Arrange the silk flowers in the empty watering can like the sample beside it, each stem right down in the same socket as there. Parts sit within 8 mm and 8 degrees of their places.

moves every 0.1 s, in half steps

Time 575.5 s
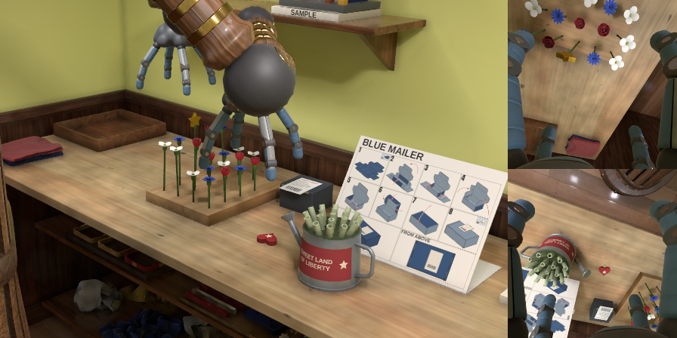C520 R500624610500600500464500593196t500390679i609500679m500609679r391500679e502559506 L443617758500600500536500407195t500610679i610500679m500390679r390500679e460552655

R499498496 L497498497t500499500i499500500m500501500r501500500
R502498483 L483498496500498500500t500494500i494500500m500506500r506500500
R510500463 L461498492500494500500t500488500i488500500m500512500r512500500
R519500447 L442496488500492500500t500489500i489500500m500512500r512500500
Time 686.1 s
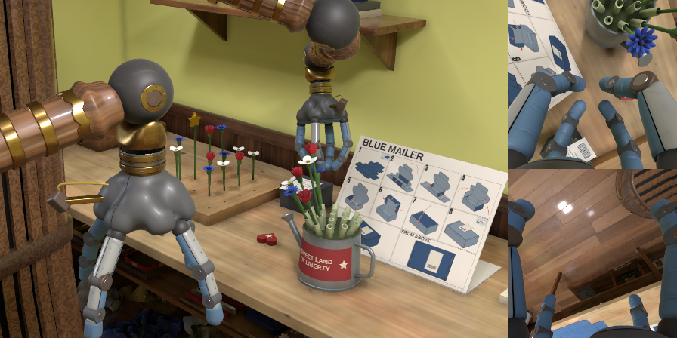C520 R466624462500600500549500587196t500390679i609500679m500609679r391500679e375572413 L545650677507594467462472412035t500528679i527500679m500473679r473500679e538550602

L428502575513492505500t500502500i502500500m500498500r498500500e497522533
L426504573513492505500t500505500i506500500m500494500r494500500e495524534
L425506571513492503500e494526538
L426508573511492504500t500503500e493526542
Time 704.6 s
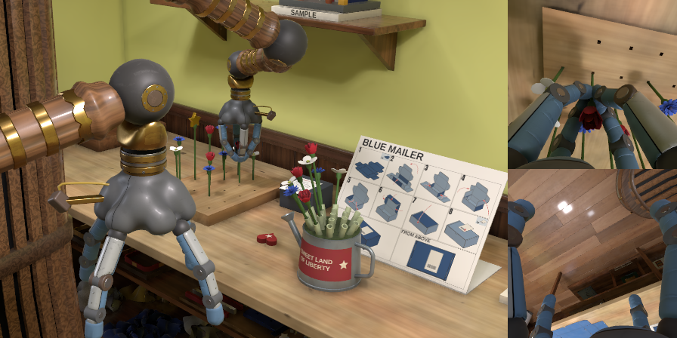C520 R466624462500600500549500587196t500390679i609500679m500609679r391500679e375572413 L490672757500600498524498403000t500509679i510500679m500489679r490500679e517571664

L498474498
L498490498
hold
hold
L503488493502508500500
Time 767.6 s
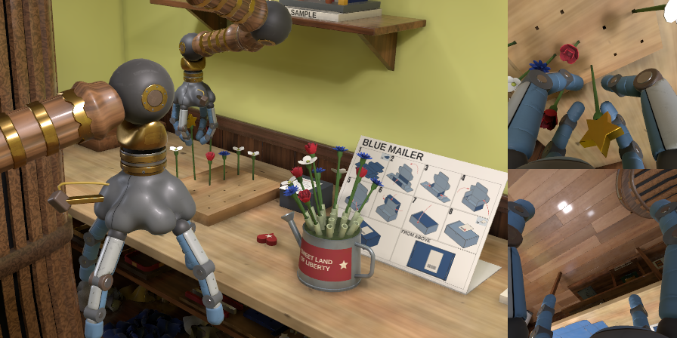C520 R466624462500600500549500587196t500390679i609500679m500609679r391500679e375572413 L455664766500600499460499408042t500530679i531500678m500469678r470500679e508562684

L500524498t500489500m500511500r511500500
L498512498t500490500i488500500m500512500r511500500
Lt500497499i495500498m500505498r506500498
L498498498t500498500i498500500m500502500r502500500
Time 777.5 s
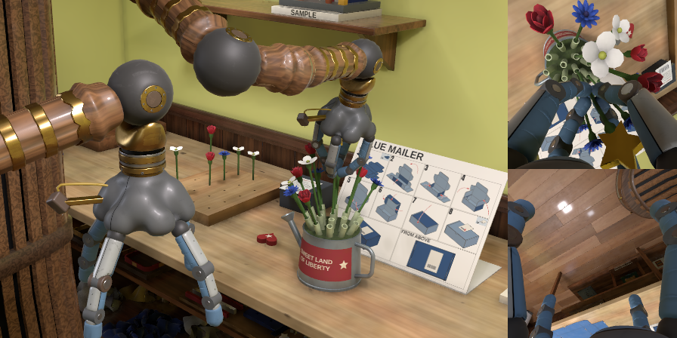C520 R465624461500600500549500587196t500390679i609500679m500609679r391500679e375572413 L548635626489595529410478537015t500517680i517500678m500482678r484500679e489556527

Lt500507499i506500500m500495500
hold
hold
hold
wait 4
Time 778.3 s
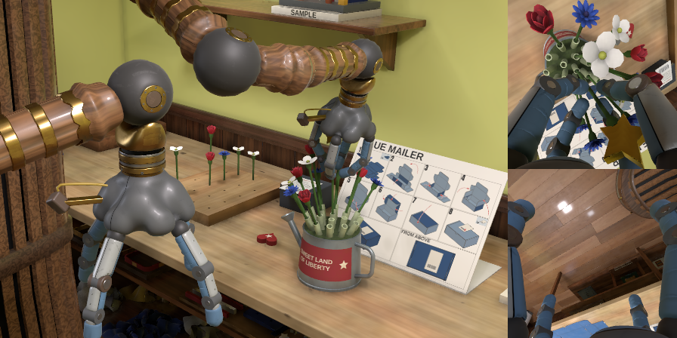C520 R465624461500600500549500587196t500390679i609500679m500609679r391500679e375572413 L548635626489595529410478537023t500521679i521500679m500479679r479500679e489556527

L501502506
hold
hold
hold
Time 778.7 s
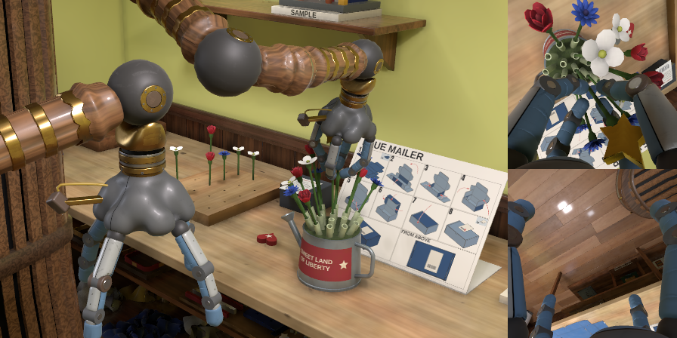C520 R465624461500600500549500587196t500390679i609500679m500609679r391500679e375572413 L548636626489595529410478537023t500521679i521500679m500479679r479500679e489556528

L503498485
L509496465
L515492456
L517492455t500499500
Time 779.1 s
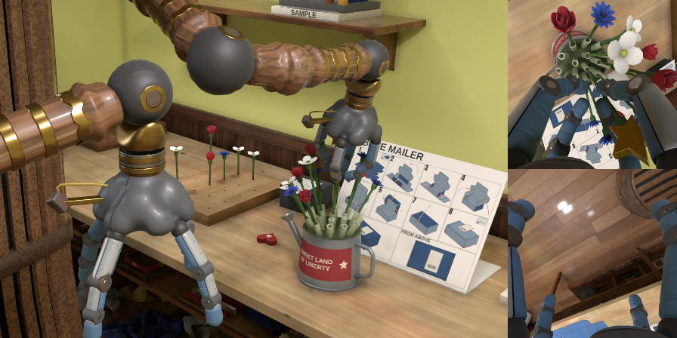C520 R465624461500600500549500587196t500390679i609500679m500609679r391500679e375572413 L551634618489595530410478537023t500521679i521500679m500479679r479500679e486555525

L519490453
L515488454500498500500t500501500i502500500m500498500r498500500
L494478452505490495500t500502500e464484475
L468466454512480491500t500503500i503500500m500497500r497500500e437486463
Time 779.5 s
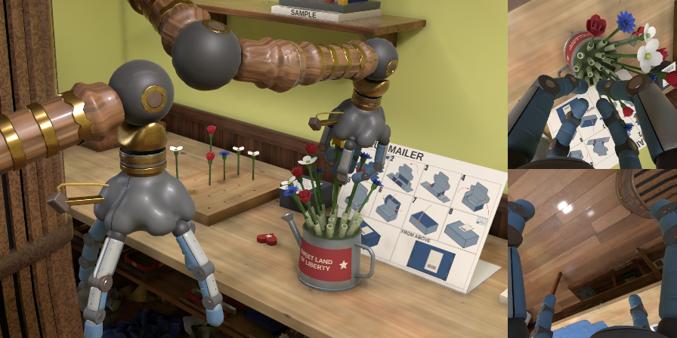C520 R466624461500600500549500587196t500390679i609500679m500609679r391500679e375572413 L552631607489594532407479531025t500522679i522500679m500478679r478500679e481552521

L440458468514474489500t500503500i503500500m500497500r497500500e424490461
L420456491510472490500t500503500i503500500m500497500e427490467
L412462521504472491500t500504500i504500500m500496500r496500500e448488476
L412470548500472492500e470490486
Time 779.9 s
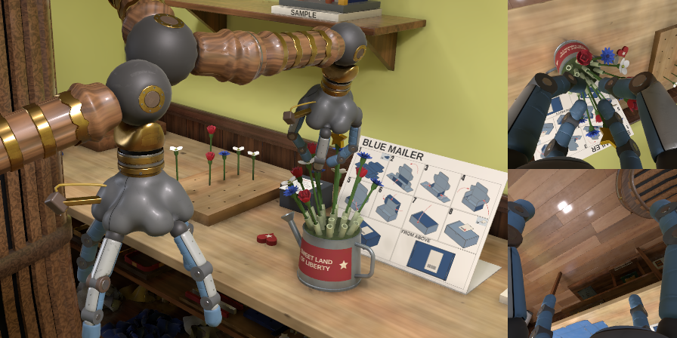C520 R465624461500600500549500587196t500390679i609500679m500609679r391500679e375572413 L534622607491593536401486510033t500526679i526500678m500474678r474500679e465549514

L418482565498470492500t500504500i504500500m500496500r496500500e495496497
L422492576497470495500r497500500e517500504
L428500583497470495500t500503500i503500500m500496500r496500500e536506515
L433504586497472495500t500503500i503500500e550510522
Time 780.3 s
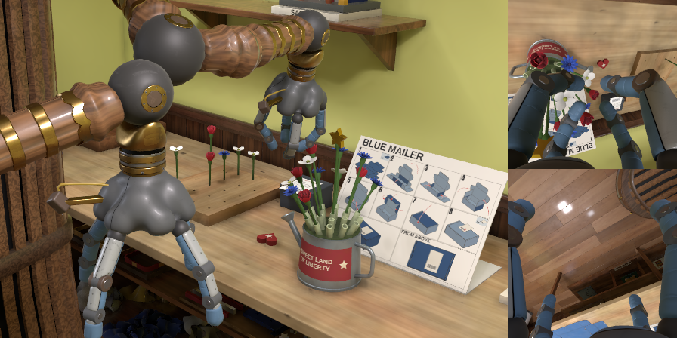C520 R466624461500600500549500587196t500390679i609500679m500609679r391500679e376572413 L518620623489594531401492488041t500530679i530500678m500470678r470500679e467549514

L435508588495472495500t500503500i503500500m500497500r497500500
L438514591495472497500t500503500i503500500m500497500r497500500
L442516592497474497500i503500500
L444520592497474495500
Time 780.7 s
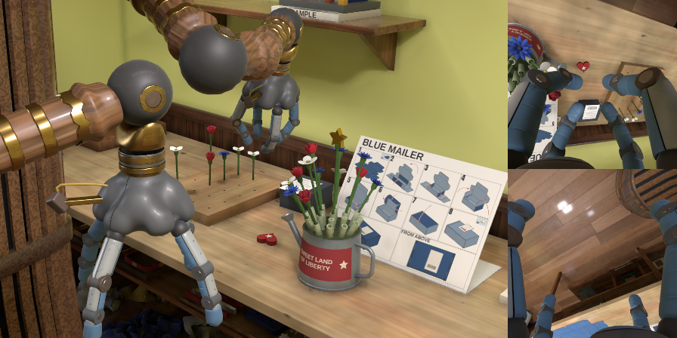C520 R465624461500600500549500587196t500390679i609500679m500609679r391500679e375573413 L505623642486596525405495468047t500533679i533500678m500467678r467500679e484554523

L444520592497474495500
L442520592495474495500e591530583
L442520592495474495500e590530593
L442520592497474495500e579536602
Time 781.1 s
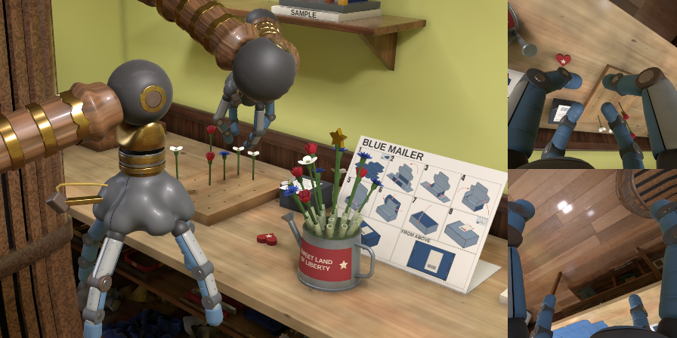C520 R465624461500600500549500587196t500390679i609500679m500609679r391500679e375572413 L492628662486597519414497450047t500534679i534500678m500467678r467500679e504562543

L442522590497474495500e570538608
L442522590497474495500e566536617
L442520590499476494500
L441520588498476492500
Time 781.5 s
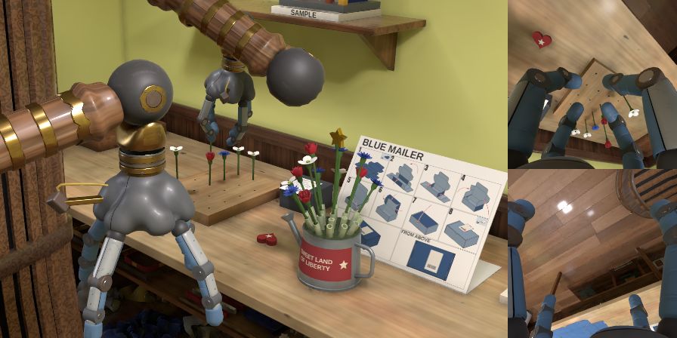C520 R466624461500600500549500587196t500390679i609500679m500609679r391500679e375573413 L480633681487598514425499434047t500534679i534500678m500467678r467500679e519571570

L439520587498476492500
L437520587496476493500e527526635
L437520587496476493500e519520637
L439522587498476492500e509518635
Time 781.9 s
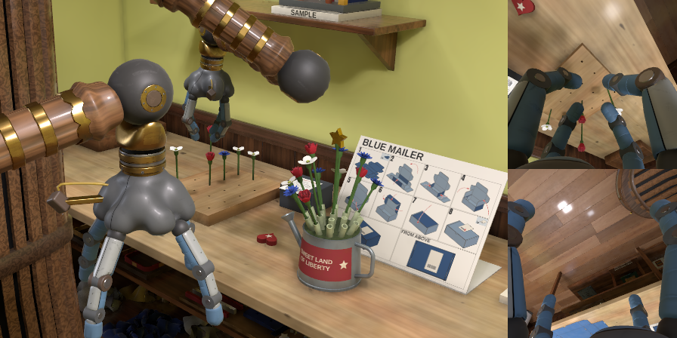C520 R466624461500600500549500587196t500390679i609500679m500609679r391500679e375572413 L466638700490599508439501421047t500534679i534500678m500467678r467500679e525577602

L439522585498476492500e498516631
L437522585498476492500e487512632
L436524583496476493500e479508629
L438526583496476493500e474504624
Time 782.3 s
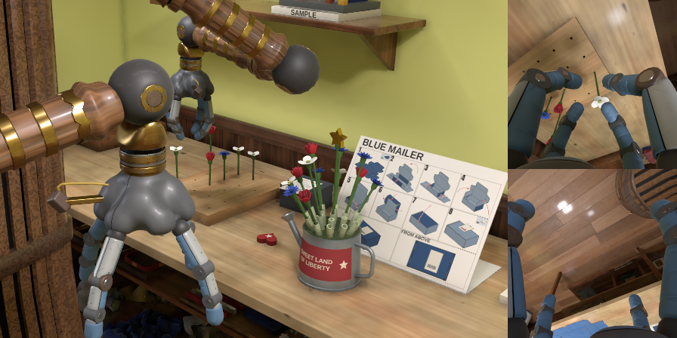C520 R466624462500600500549500587196t500390679i609500679m500609679r391500679e375572413 L453643718495600503455500411047t500534679i534500678m500467678r467500679e523580633

L443528576498476490500e469500613
L451530566498476490500e468496599
L467528544496480493500
L482522522497484495500
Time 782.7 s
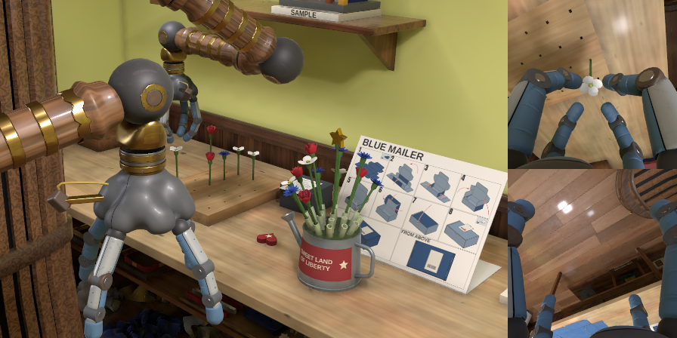C520 R466624462500600500549500587196t500390679i609500679m500609679r391500679e375573413 L444650731501600499470499405047t500534679i534500678m500467678r467500679e515580656

L493512508
L498502500502498500500
hold
hold
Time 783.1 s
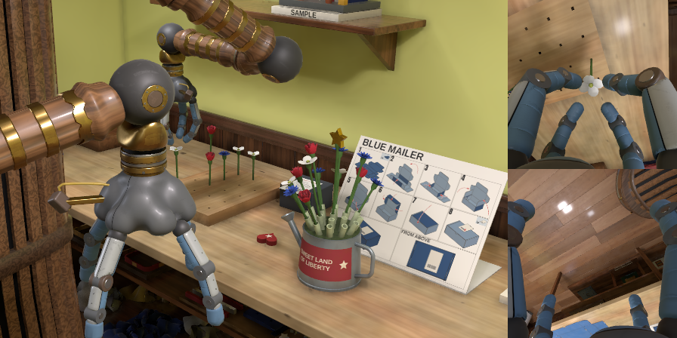C520 R466624461500600500549500587196t500390679i609500679m500609679r391500679e375573413 L444651731502600499472500404047t500534679i534500678m500467678r467500679e515579658

hold
hold
L496500499
L495498497
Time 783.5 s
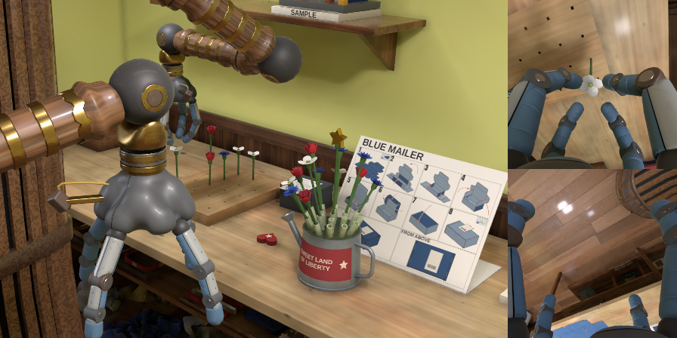C520 R466624462500600500549500587196t500390679i609500679m500609679r391500679e375573413 L444651731501600499472500404047t500534679i534500678m500467678r467500679e515580658

L497498497
hold
hold
hold
L498512500500500498500
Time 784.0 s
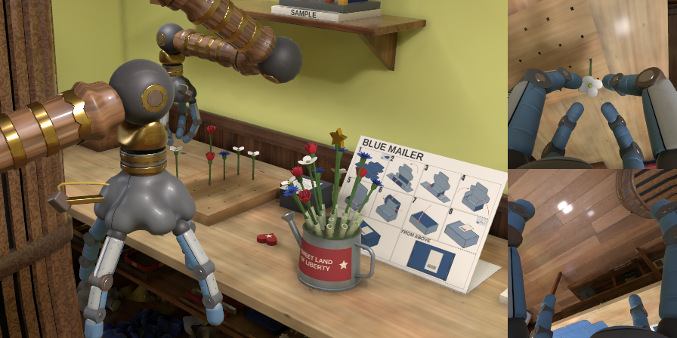C520 R466624462500600500549500587196t500390679i609500679m500609679r391500679e375573413 L444651731501600499472500404047t500534679i534500678m500467678r467500679e515580658

L498526502
L500540500i499500500
L500548498t500498500i498500500m500502500r503500500e496510489
L502554498r503500499
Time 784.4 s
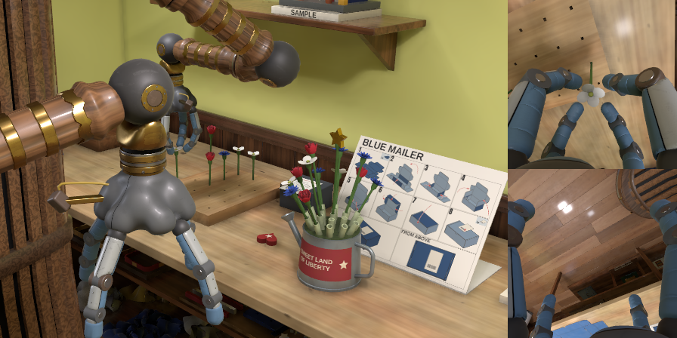C520 R466624462500600500549500587196t500390679i609500679m500609679r391500679e375572413 L444659731502600499472499404047t500533679i533500678m500467678r467500679e513582657

L502556500t500495498i494500497m500506497r507500497
L502560498t500496500i496500500m500503500r504500500
L502558498i497500501m500503501e494516489
L502556498t500498501r501500502
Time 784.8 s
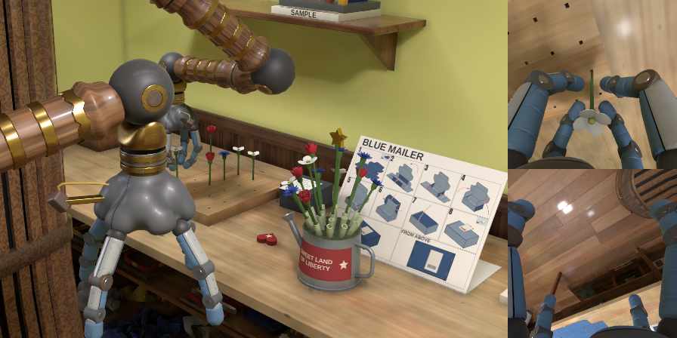C520 R466624462500600500549500587196t500390679i609500679m500609679r391500679e375572413 L445673731502600499472499404038t500528678i529500678m500471678r472500678e511586655

L502550500t500495501i495500501m500505501r505500501
L502540498t500489500i490500500m500510500r510500500
L500528498t500489500i488500500m500512500r511500500
L500514498t500497498i494500497m500506497r506500497
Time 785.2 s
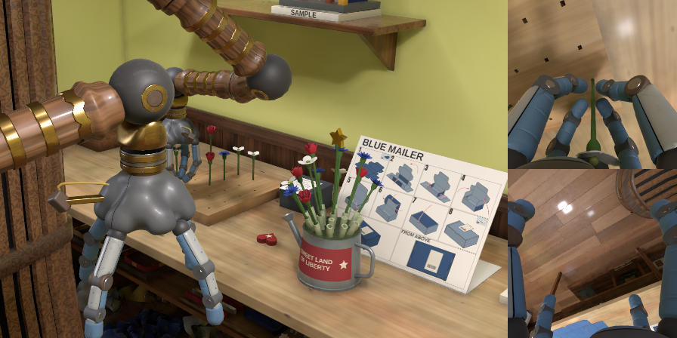C520 R466624462500600500549500587196t500390679i609500679m500609679r391500679e375572413 L446682731502600499472499404020t500519679i521500679m500479679r480500679e508589654

L498504498t500499500i498500499m500502499r502500499
Lt500499500i499500500m500501500r501500500
Lt500495499i494500499m500506499r505500499
Lt500499501i500500501m500500501r501500501
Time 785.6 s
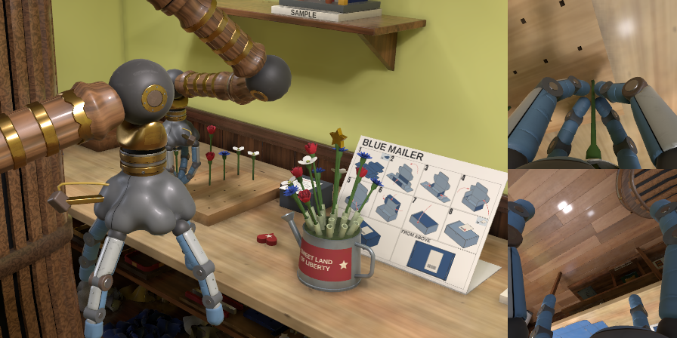C520 R466624462500600500549500587196t500390679i609500679m500609679r391500679e375572413 L446683731502600499472500404014t500516678i517500678m500483678r483500678e508590653

Lt500496501i496500501m500504501r504500501
Li497500501m500503501r503500501
Lt500494500i495500500m500505500r505500500
Lt500494499i494500499m500506499r506500499
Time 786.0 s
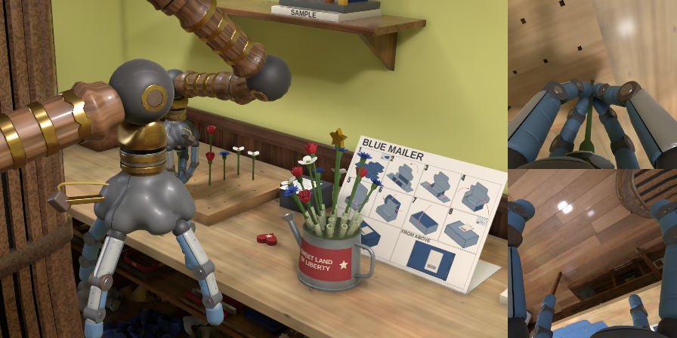C520 R466624462500600500549500587196t500390679i609500679m500609679r391500679e375572413 L446683731502600499472500404006t500512679i514500679m500487679r487500679e508590653

Lt500494500i494500500m500506500r506500500
Li494500499m500506499r507500499
Lt500497498i497500498m500504498r504500498
Lt500494495i492500494m500509494r508500494
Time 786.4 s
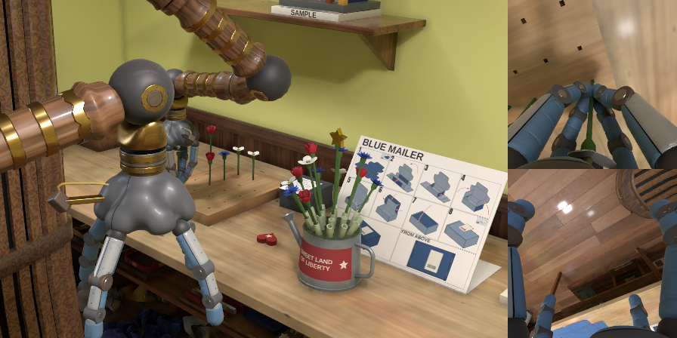C520 R466624461500600500549500587196t500390679i609500679m500609679r391500679e375572413 L446682731502600499472500404002t500510681i511500680m500488681r490500681e508590653

Lt500491494i488500492m500513492r512500492
Lt500491494i487500492m500513491r513500492
L498498500m500513492r512500493
L498490500
